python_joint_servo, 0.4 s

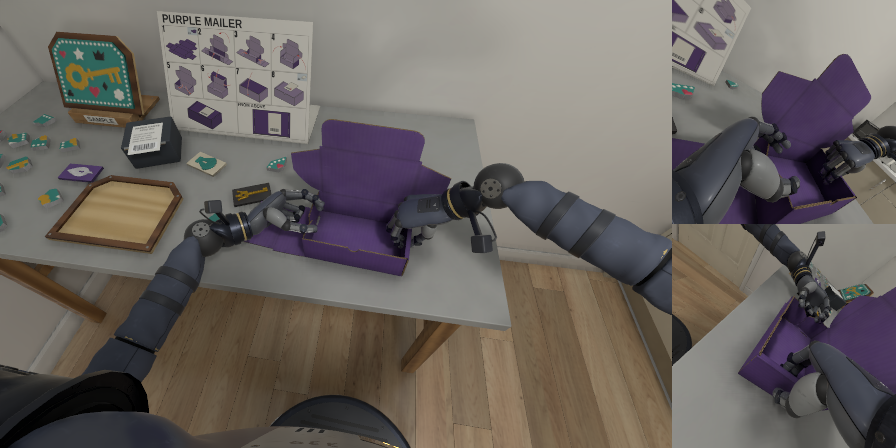R joints 60 38 -78 92 93 -53 -46, 500 -65 40, 3 4 -100, 3 100 4, 6, tips 16 36 123, 23 57 124, 6 57 123, -10 43 54, -22 42 50. L joints 0 24 -5 94 104 -47 -2, 502 135 78, 0 -98 -19, -100 1 -8, 42, tips 15 -18 125, 24 -75 125, 6 -76 125, -10 -40 66, -21 -39 60. Torso joints 700. Base. Camera 117 14 602, 58 11 -81, 19 -98 0
right.servo_j([1.049, 0.659, -1.356, 1.603, 1.620, -0.922, -0.809])
right.gripper.move(0.006)
right.move_thumb(0.016, 0.036, 0.123)
right.move_index(0.023, 0.057, 0.124)
right.move_middle(0.006, 0.057, 0.123)
right.move_ring(-0.010, 0.043, 0.054)
right.move_little(-0.022, 0.042, 0.050)
left.servo_j([0.007, 0.420, -0.095, 1.644, 1.809, -0.814, -0.031])
left.gripper.move(0.042)
left.move_thumb(0.015, -0.018, 0.125)
left.move_index(0.024, -0.075, 0.125)
left.move_middle(0.006, -0.076, 0.125)
left.move_ring(-0.010, -0.040, 0.066)
left.move_little(-0.021, -0.039, 0.060)
torso.move(0.700)
base.move(0.000, 0.000, 0.000)

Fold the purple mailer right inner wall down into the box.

right.servo_j([1.031, 0.646, -1.362, 1.560, 1.642, -0.933, -0.837])
right.gripper.move(0.009)
right.move_thumb(0.016, 0.035, 0.123)
right.move_index(0.023, 0.059, 0.124)
right.move_middle(0.006, 0.058, 0.123)
right.move_ring(-0.010, 0.043, 0.055)
right.move_little(-0.022, 0.042, 0.051)
left.servo_j([0.015, 0.419, -0.100, 1.637, 1.805, -0.813, -0.025])
left.move_thumb(0.014, -0.018, 0.124)
left.move_middle(0.006, -0.075, 0.126)
left.move_ring(-0.010, -0.040, 0.067)
torso.move(0.699)
